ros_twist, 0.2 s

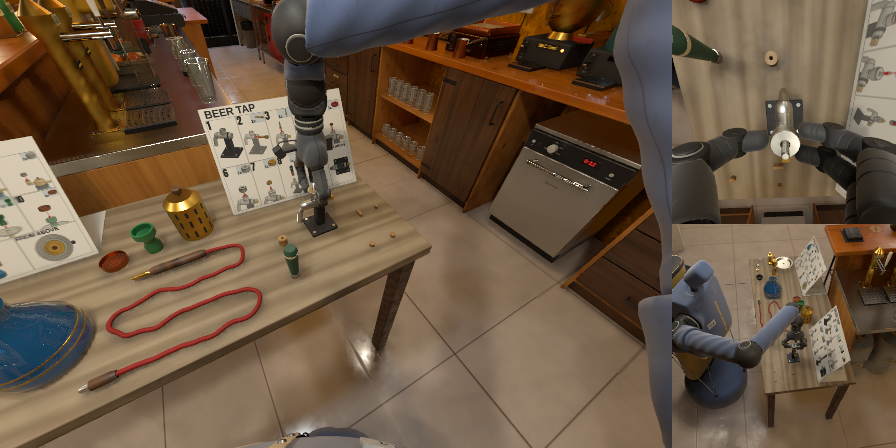R 665 77 116, 0 0 -100, 91 42 0, 31, tips 0 -29 159, 15 25 160, -15 23 160. Head 2 45. Camera 138 1 537, 71 3 -71, 4 -100 0

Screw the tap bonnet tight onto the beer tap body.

twist: {linear: {x: -0.001, y: 0.002, z: 0.003}, angular: {x: 0.00, y: 0.00, z: 0.00}}
gripper: {position: 0.036}
thumb: {thumb_x: 0.000, thumb_y: 0.008, thumb_z: 0.000}
index: {index_x: 0.000, index_y: 0.000, index_z: 0.000}
middle: {middle_x: 0.000, middle_y: 0.009, middle_z: 0.000}
head: {pan: 0.00, tilt: 0.00}
